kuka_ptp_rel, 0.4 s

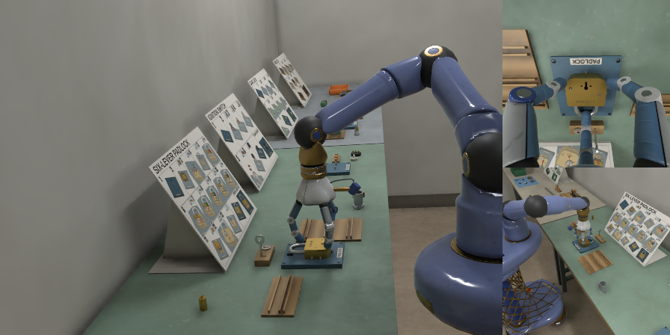R joints -74 -63 -102 118 -70 68 -31, 318 -307 54, 0 0 -100, 80 60 0, 69, tips 0 -42 147, 37 21 146, -38 21 147. Torso joints 560. Base. Camera 707 1006 617, -18 -95 -27, -97 21 -10

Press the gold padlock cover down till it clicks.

GRIP(38.0)
SET_thumb({thumb_x 0.0, thumb_y 11.0, thumb_z -1.9})
SET_index({index_x -11.2, index_y -6.8, index_z -2.9})
SET_middle({middle_x 12.2, middle_y -6.8, middle_z -2.9})
